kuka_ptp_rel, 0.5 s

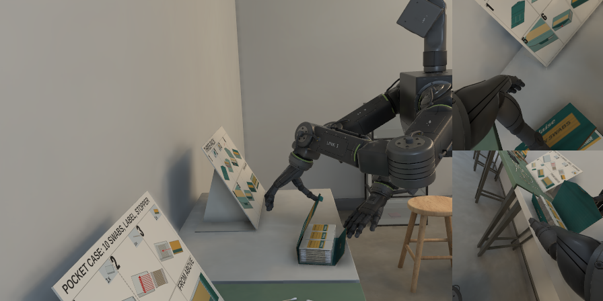R joints 65 -5 -114 115 17 -79 88, 252 172 -3, 3 4 -100, 70 72 5, 24, tips 47 87 62, 22 120 81, 4 129 86, -14 121 82, -34 103 71. L joints 54 65 -58 121 58 -77 44, 472 250 116, -17 3 -98, -97 14 18, 81, tips 13 27 93, 17 -98 99, 3 -99 100, -10 -99 97, -24 -96 80. Torso joints 701. Base. Camera 400 1532 532, 18 -96 -19, -98 -17 -7

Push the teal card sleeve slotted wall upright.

R: PTP_REL {A1 -3.81, A2 1.88, A3 3.14, A4 -0.13, A5 -1.52, A6 -0.97, A7 -4.86}
R: GRIP(23.9)
L: PTP_REL {A1 9.08, A2 -1.12, A3 -19.12, A4 -5.17, A5 7.44, A6 1.19, A7 2.33}
